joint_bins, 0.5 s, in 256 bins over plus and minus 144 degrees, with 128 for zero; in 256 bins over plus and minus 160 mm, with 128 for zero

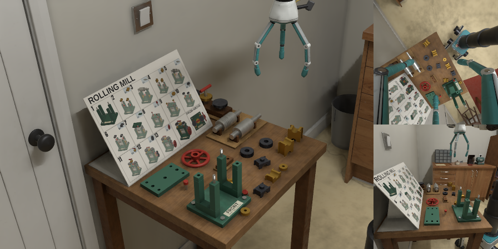R joints 109 66 -106 125 -83 87 141, 360 -230 323, 0 0 -100, -12 99 0, 133, tips 0 -73 200, 63 36 200, -63 36 200. Torso joints 532. Base. Camera 198 1083 972, 28 -79 -54, -95 -30 -6

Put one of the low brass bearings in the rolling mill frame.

118 116 123 127 116 118 115 132 128 143 128 115 120 128 141 120 128 130 128 128 128
